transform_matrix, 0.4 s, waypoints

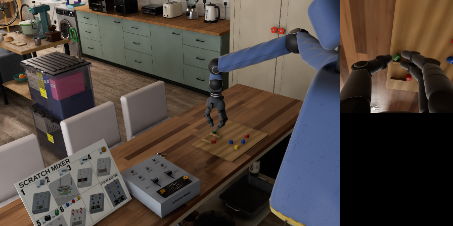R 845 -478 61, 1 1 -100, -100 -8 -1, 21, tips 0 -22 176, 15 22 178, -15 21 178. Base. Camera -265 1044 1087, 62 -64 -45, -74 -68 -5
matrix: 0.079 -0.997 0.009 0.845 -0.997 -0.079 0.012 -0.478 -0.011 -0.010 -1.000 0.061; gripper: 0.021; thumb: 0.000 -0.022 0.176; index: 0.015 0.022 0.178; middle: -0.015 0.021 0.178
base: 0.000 0.000 0.000

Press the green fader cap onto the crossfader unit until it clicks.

matrix: 0.174 -0.985 0.014 0.845 -0.985 -0.174 0.010 -0.478 -0.008 -0.016 -1.000 0.053; gripper: 0.022; middle: -0.015 0.021 0.177
